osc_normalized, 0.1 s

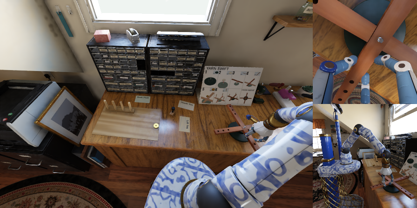R 480 -318 66, 4 3 -100, 39 -92 -1, 38, tips 0 -25 148, 23 15 147, -24 15 147. Base. Camera 14 171 785, 61 16 -78, 26 -97 0

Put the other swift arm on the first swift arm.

[0.000, 0.000, 0.000, 0.000, 0.000, 0.000, 0.31, 0.000, 0.006, -0.006, 0.000, 0.000, 0.000, 0.000, 0.000, 0.000, 0.000, 0.000, 0.000]
